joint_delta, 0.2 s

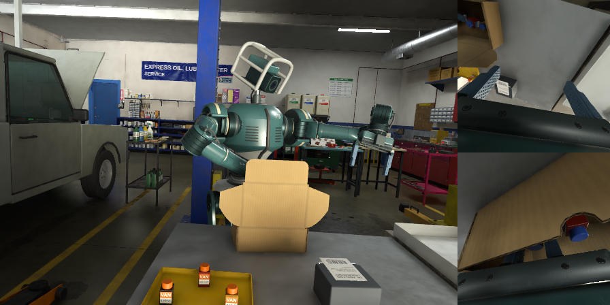R joints 83 28 -124 125 44 -87 144, 355 -156 838, 39 -27 -88, 57 82 0, 29. L joints 82 54 -65 99 96 -91 21, 493 227 1088, 14 -31 -94, 42 88 -23, 110. Torso joints 430. Base. Camera 1301 -643 1243, -92 38 -12, 37 93 5

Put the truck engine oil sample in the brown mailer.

R485504509495491494493511 L499500500500500501500500 B500500500
